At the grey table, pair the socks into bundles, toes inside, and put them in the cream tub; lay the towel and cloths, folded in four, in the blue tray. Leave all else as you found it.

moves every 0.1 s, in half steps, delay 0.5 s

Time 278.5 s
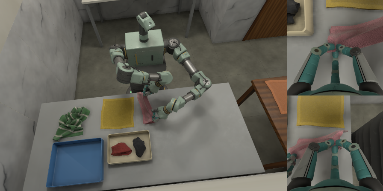C562 R485776399436577494530532590004t500489647i508505647m491503647e461699392 L501793356444583496451472583004t500510647i509496647m491496647e586754405

R551516500499500504500m532483472 L539510493499498504500
R556516501e556536519 L539508493
R553514501499498504500e547552509 L536506493499500504500
R546510503e532568495 L531504494
R537506501498498503500e520584485 L525502494
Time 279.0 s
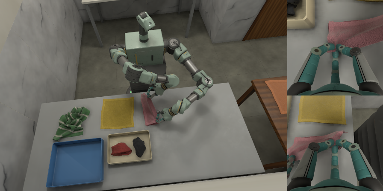C562 R493780398432573494528534590004t500489647i508505647m491503647e472703396 L508796354441581495452470583004t500510647i509496647m491496647e590756408

R534506502e512596482 L522500495499500502500
R526506505500502500500e510586485 L517498498
R518506509
L504498501
hold
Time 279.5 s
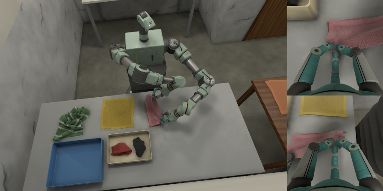C562 R502782397430571493527535590004t500489647i508505647m491503647e479712397 L515797353439579495453469583004t500510647i509496647m491496647e594757411

hold
hold
hold
hold
hold
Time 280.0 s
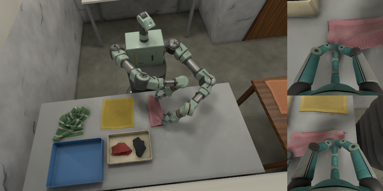C562 R506784398430571494527535590004t500489647i508505647m491503647e480723395 L518798352439579494453469583004t500510647i509496647m491496647e595757412

R503506505500500497500 L499498502
R511514509501500493500 L502500501500500497500
R517522511500500490500 L503502502501500496500
R518524512500500490500 L506504502499500494500
R518526512500500490500 L505504504499500494500
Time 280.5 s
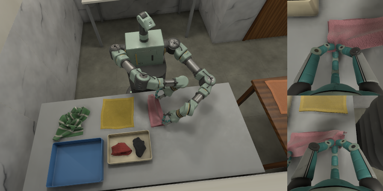C562 R506784398430571494527535589004t500489647i508505647m491503647e480723395 L518798352439579495453469583004t500510647i509496647m491496647e595757412

R517526511501500488500 L505504504499500494500
R517526511501500488500 L503502502
R515524510501500488500 L504502501501500496500
R517524508500500490500 L504502501501500496500
R515524507500500490500e500540497 L506502502
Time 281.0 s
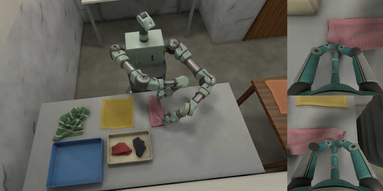C562 R510788399433574494529534590004t500489647i508505647m491503647e481727394 L519799352441580495452470583004t500510647i509496647m491496647e595757412

R515526507500500490500e500548500 L506502502500500497500e498500499
R515526507500500490500e500550500 L506502502498500496500
R513524506502500491500e500548503 L506502502
R513524506501500493500 L506502502501500496500
R513524503499500492500 L506500502501500496500
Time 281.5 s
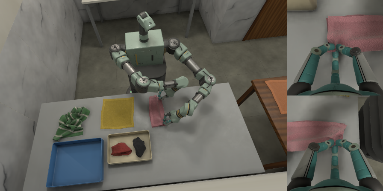C562 R514794401439579494531530590004t500489647i508505647m491503647e481734394 L520800352443582495451471583004t500510647i509496647m491496647e595756412

R513526503499500492500 L506502502
R510520503
R506510502499500494500
hold
hold
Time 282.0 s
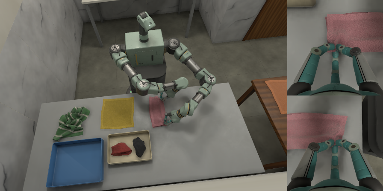C562 R517799401444582495533528590004t500489647i508505647m491503647e481742394 L522801352445583495451472583004t500510647i509496647m491496647e595756412

hold
hold
hold
R498496503501500498500t500523485i470482475m529485476 L499496502500500497500t500475484i470516475m530517475
R496494505501500496500t500509493i486492488m513494489 L499496502501500496500t500490492i486507488m514507488
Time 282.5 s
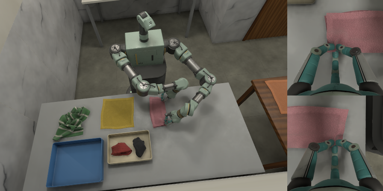C562 R518802401446584495534528590004t500489647i508505647m491503647e481745394 L523801353446584495451473583004t500510647i509496647m491496647e595756412

R496492505502500494500t500492499i507503498m494505498 L498494503499500494500t500509498i505495498m494496498
R496492502502500491500t500486500i514508499m487509500 L498494503499500494500t500515500i513491500m487491500
R496494502502500491500t500484501i516509500m485511501 L498494503501500493500t500517501i514490501m485490501
R497494500500500490500t500490501i512507501e485500490 L499494502501500493500t500510501
R497494500500500490500t500497501i505503501m495503501 L497494500501500493500t500503500i504497500m496497501
Rt500501500i501500501m499500500 L499494502501500493500
R496492502501500493500m501499500 L498492503501500493500t500499500i499501500m501501500
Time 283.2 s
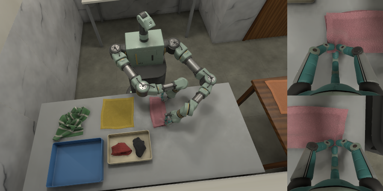C562 R518801402449586495535526590015t500483646i512507645m487507645e479746394 L523801353448585495450474583015t500517645i513493645m487493645e595755412

R496492502500500490500i499499500e485498490 L498490503501500493500m501501500
R496486502501500486500e476498486 L496486502500500487500
R494482501502500478500e465498480 L496482502501500480500
R493472499501500476500e457492476 L494472501503500474500
R491464498503500474500e453490476 L493464502502500471500
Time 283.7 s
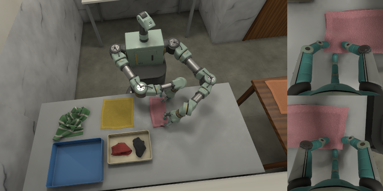C562 R518800401454589495536523590038t500474647i523513647m476514647e476746392 L523800353452587496449476582037t500527647i523486646m477486647e594753411

R491454498503500474500e453478476 L493452502504500470500
R490446497504500472500e450478476 L493444502504500470500
R490438497503500474500e447470476 L492438504504500470500
R488432496504500472500e451468479 L490432503502500471500
R489428494503500474500e448460479 L490428503501500470500
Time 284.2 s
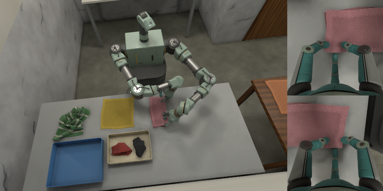C562 R518797401466594496539518591036t500474646i523513647m477513646e470745388 L523797353463593497446482582036t500526647i522487646m477487647e591746407

R489428494503500474500e449460480 L490426503502500471500
R490446497502500481500e463470489 L493444505502498478500
Re478484493
hold
hold
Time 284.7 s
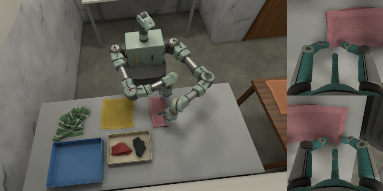C562 R517786400483599498541509591036t500474646i523513647m477513646e460739384 L522786353482598498444491582036t500526647i522487646m477487647e584732402

hold
hold
hold
hold
hold
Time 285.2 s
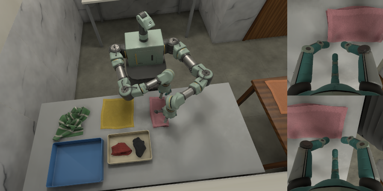C562 R516779399491600499541504591036t500474646i523513647m477513646e456735382 L522779353491600499442496582036t500526647i522487646m477487647e579725400

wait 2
B500497500
B500487500
B500473500
B500459499
B501449498
R490496503 L490496500 B501442498
B501438499
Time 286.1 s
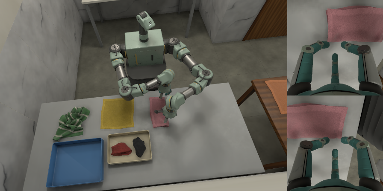C562 R516779399491600499541505591036t500474646i523513647m477513646e453735382 L521779353491600499442495582036t500526647i522487646m477487647e577725400

B500439499
B500444499
B500453499
B500463499
B500476499
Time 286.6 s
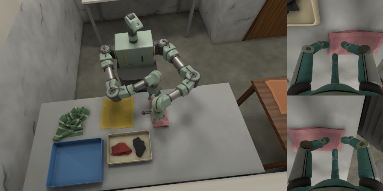C562 R489779396491600499542504591036t500474646i523513647m477513646e425735379 L494779350492600499443496582036t500526647i522487646m477487647e549725396

hold
hold
hold
hold
hold
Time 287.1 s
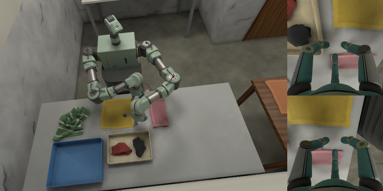C562 R463779394492600499542504591036t500474646i523513647m477513646e402735377 L468779347492600499443496582036t500526647i522487646m477487647e526725394

hold
hold
hold
hold
hold
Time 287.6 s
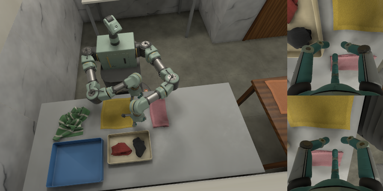C562 R464779394491600499542505591036t500474646i523513647m477513646e402735377 L469779347491600499443495582036t500526647i522487646m477487647e526725394

hold
hold
R473504512500510497500t500496500i503502500m497502500e475504493 L472504500500492497500t500504500i504498500m497498500
R450512519500522497500e453508488 L444510499501482496500
R428518527499530494500e428514484 L423518498501476496500i503498500
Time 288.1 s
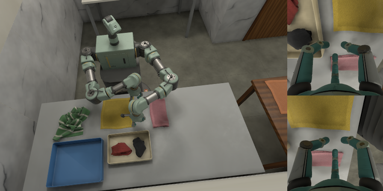C562 R463779394491600499542504591036t500474646i523513647m477513646e402735377 L468779347491600499443496582036t500526647i522487646m477487647e526725394

R418520530499534494500 L412520499501472496500
R416520533499534494500 L410520498501472496500
R420522534499534494500 L412520499501470496500
R421520532498534496500e428536494 L413520497501470496500
R420520534498536496500e428532497 L413520497501470496500
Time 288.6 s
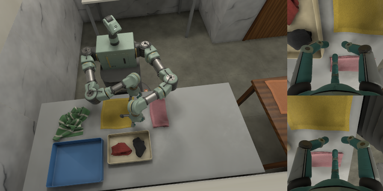C562 R459780395492600499548504588042t500471647i525514647m475515646e397736376 L464780347492600499439496579042t500529647i525486646m475486647e521726391

R418520532501536496500e422532499 L411520496502472494500
R418520532501536496500e423538503 L410520498502472494500
R418520532501534496500 L410520498501472493500
R422520530498532496500 L417520498499472494500
R443514524500524497500 L440514501500480497500
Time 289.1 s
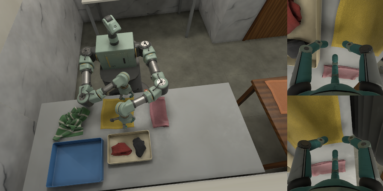C562 R443785401496600500567503574044t500470647i526515647m474515647e383743374 L447785346496600499424497565043t500530647i526485647m475485647e506729386

Re463510504 L466506501
hold
hold
hold
hold
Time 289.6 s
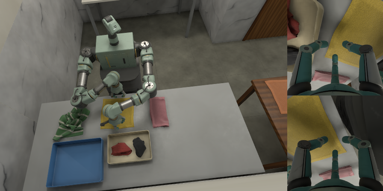C562 R428789407500600500582500557044t500470647i526515647m474515647e369750375 L430789345500600500413500550043t500530647i526485647m474485647e488731383

hold
hold
R503498502 L503496502
hold
hold
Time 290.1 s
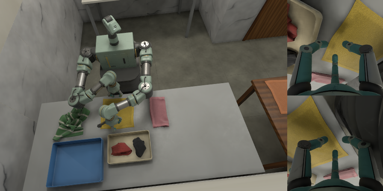C562 R425790408500600500585500553044t500470647i526515647m474515647e367750375 L427790345500600500412500547043t500530647i526485647m474485647e486731383

hold
L502498504
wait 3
Re493490499
Re485466496
Re485442496
Re481426495
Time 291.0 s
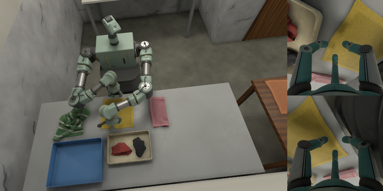C562 R425790408500600500585500553044t500470647i526515647m474515647e368750375 L427790345500600500412500547043t500530647i526485647m474485647e486731383

Re482416496
Re486406502
Re489406504
Re489402507
Re496398512
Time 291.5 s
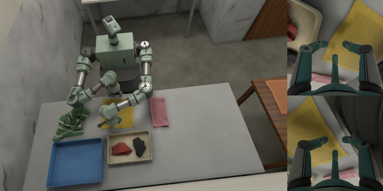C562 R425790408500600500584500554044t500470647i526515647m474515647e366743374 L427790345500600500412500547043t500530647i526485647m474485647e486732383

Re500398516
Re503420515
hold
hold
hold
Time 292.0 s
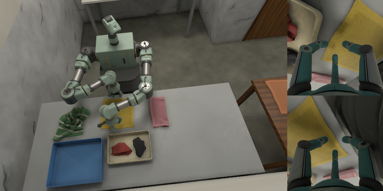C562 R425790408500600500584500554044t500470647i526515647m474515647e365724375 L427790345500600500412500547043t500530647i526485647m474485647e486731383

hold
hold
R501512498 L503508500490500500500
R502524497 L504520498480500499500
R502536494 L506530499473498499500
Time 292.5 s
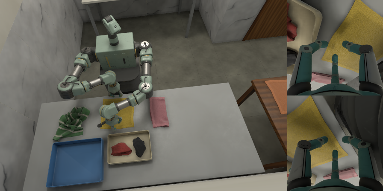C562 R425790408500600500585500553044t500470647i526515647m474515647e366714377 L427790345500600500412500547043t500530647i526485647m474485647e486731383

R502538494 L504532498468500498500
R502536494 L503532500468500498500
R502534497 L502528501470500499500
R500530500 L502526504477500500500
R502526501 L500524503
R500524503 L500522503
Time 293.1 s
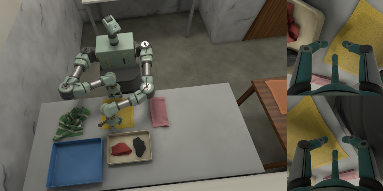C562 R426795407500600500585500553044t500470647i526515647m474515647e366718376 L428794344501599488412506546043t500530647i526485647m474485647e490734383

R500522503 L502522501e497530500
R500518503 L502520501e497524500
R500516503 L500518503e499526502
L500512503e497512500
L500506503e497510500
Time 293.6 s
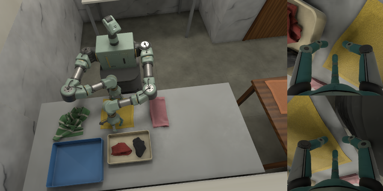C562 R426801406500600500585500553044t500470647i526515647m474515647e367722375 L428800344501597474412513545043t500530647i526485647m474485647e493738384

Lm499500500
R500502500
hold
hold
R500502500t500503501i496498500m503498501 L502504504t500497500i497502500m502503500
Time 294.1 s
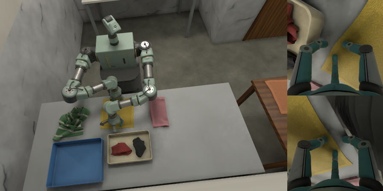C562 R426804406500600500584500554044t500470646i526515647m474515646e367724375 L428802344501597474412513545043t500529646i526485647m475485646e493741384

Rt500504500 Li496502500m503503500
R500502497t500505500i496498500m504498500 L501506506t500496500i496502500
Rt500505500i496497500m504497500 L501504506t500497501i496502500m503502501
R500502497t500505500i496497500m504497500 L502504507t500497501i496502500m503502501
R500502497t500505500i496497500m504497500 Lt500497501i496503500m503502501
R500502497t500505500i495498500m504498500 L503506505t500496500i496503500m504503500
R500502497t500505500i495498500m504498500 L502506507t500496500i496503500m504504500
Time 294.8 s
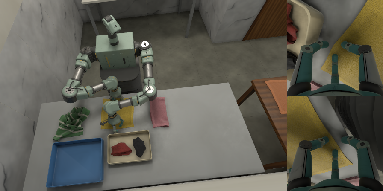C562 R426804406500600500584500554037t500473646i522513647m477514647e367724375 L428803344501597474412513545036t500526646i523487647m477486646e493741384

R500502497t500504500i495498500m504498500 Lt500496500i496502500m504503500
R500502497t500504500i495497500m503498500 L502506507t500497501i496502500m503503500
R500502497t500504501i495497500m503498501 Lt500497501i495502500m503503500
R500502497t500504501i495497500m503498501 L502506507t500497501i495502500m503503501
Rt500504500i495497499m503498500 L502506507t500496501i495503500m503503501
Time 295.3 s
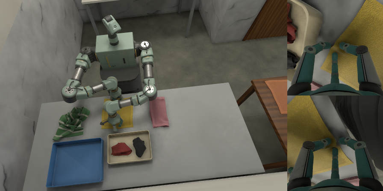C562 R426804405500600500584500554022t500482646i516509647m483510646e367724375 L428803345501597474412513545022t500519646i517491647m484489646e493741384

R501502498t500505500i495497500m504497500 L502506507t500496500i495503500m503503500
R500504497t500505500i495497500m504497500 L502506507t500495500i495503500m504504500
R500502497t500505500i495497500m504497500 Lt500499500i495503500m505505500
Rt500500499i494496499m504497500 Li494504499m500503499
Rt500501499i496497498m501498499 L502508504t500494497i492505495m507507495
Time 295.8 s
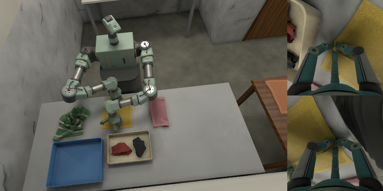C562 R426804404500600500584500554010t500487647i510506647m487508647e366724375 L428803346501597474412513545011t500514646i511493647m488491647e493741384

Rt500511494i484491489m513491491 Lt500483491i479512485m519514486
Rt500521488i473485478m524486482 Lt500474485i469517474m530519476
Rt500527482i466481468m532482473 Lt500472482i467519470m533521472
Rt500526483i466481469 Lm532520473
hold
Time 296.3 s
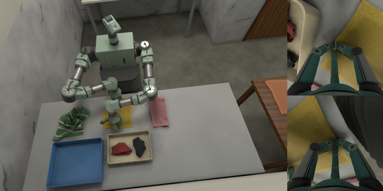C562 R426804404500600500584500554005t500489647i508504649m490506647e366724375 L428803346501596474412513545008t500513647i509495648m489492648e494741384

Rm530482474 Li467518471
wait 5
R500496503 L502500504
R499488502 L502492504503498500500
R499480502 L502484504506498499500
R499474502500498500500 L500478503506498499500
R498470503 L499472502506498499500
R498468503 L499468502
R496466502 L499466502506498499500
R496464502499498502500 L499464502
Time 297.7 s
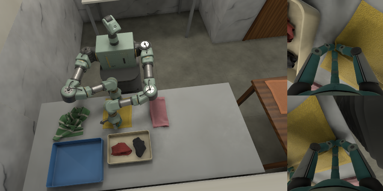C562 R426803404500600500584500554001t500492646i507504648m492506646e366723375 L428803346501597475411513545005t500511646i508496647m491493646e494741384

R493462502499498504500e497464508 L496462502505498504500
R493460502499498507500e501458508 L496458502504498508500
R492454501500498510500 L494454501506498512500
R489450501499498512500 L494450501506498512500
R484446500499498514500 L493446499504498514500
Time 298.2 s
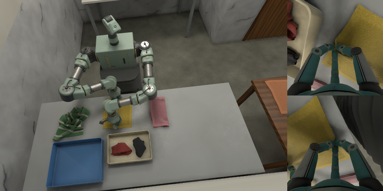C562 R425798403500600500584500554002t500492646i507504648m491505646e364719376 L428798346502598478411511544005t500511646i508496647m491493646e492737384

R482446501499496514500 L489444501504498514500
R479446501499496514500 L484444500506498515500
R477446500499496512500 L483446499506498515500
R474450500499498512500 L482450501506498515500
R471454498499498514500 L480454499506500515500
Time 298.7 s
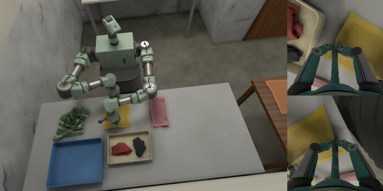C562 R423790403495600500583505555001t500492646i507504648m492505646e365710378 L426790346496598482410505543005t500511647i508496647m491494646e494733384

R467460500499498520500 L474458500504500518500
R463464499497500526500 L468464498501500524500
R457468499498500529500 L460468499502500530500e497532498
R451472497496500530500 L451472497502500532500e496540499
R444476497497500533500 L443476495501502534500
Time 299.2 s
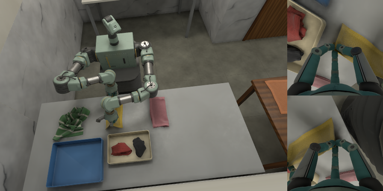C562 R418780403486599499581512557001t500492646i507504648m492505646e363701381 L423780346487598485409494542005t500511647i509496647m491494646e494730384

R441478497496500530500 L440478496501502531500
R454484500497500523500 L454484497500500523500
R473490502499500514500
hold
hold
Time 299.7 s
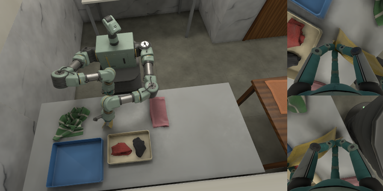C562 R410773402470595497578526557001t500492646i507504648m492505646e365693385 L415773345470595487412478542005t500511647i509497647m491494646e493734384

hold
hold
hold
hold
hold
